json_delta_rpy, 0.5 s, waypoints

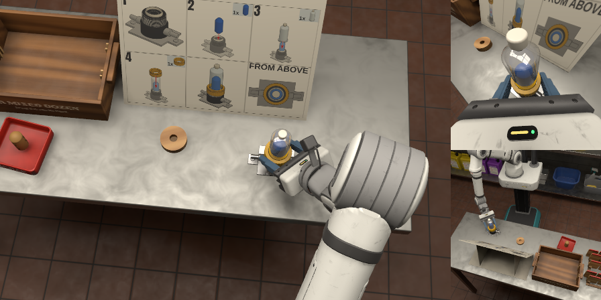R 593 -49 55, 62 49 -61, 62 -79 0, 58. Camera 139 58 1192, 37 0 -93, 2 -100 0

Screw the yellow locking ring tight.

{"arm": {"position": {"x": 1.4, "y": -1.8, "z": -0.4}, "rotation": {"roll": -0.4, "pitch": 0.2, "yaw": -43.5}, "grip": 0.48}}
